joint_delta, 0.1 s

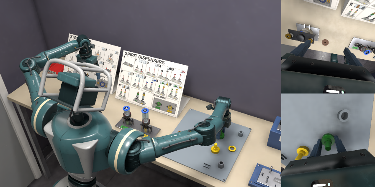R joints 90 45 -108 56 -80 77 -74, 573 -408 904, -1 -1 -100, 99 -11 -1, 41. L joints 122 57 -108 92 -73 99 -147, 467 333 1121, 0 0 -100, 0 -100 0, 110. Torso joints 411. Base. Camera -631 -781 2175, 64 45 -62, 53 -85 -7

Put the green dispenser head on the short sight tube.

R513504502509499513505494
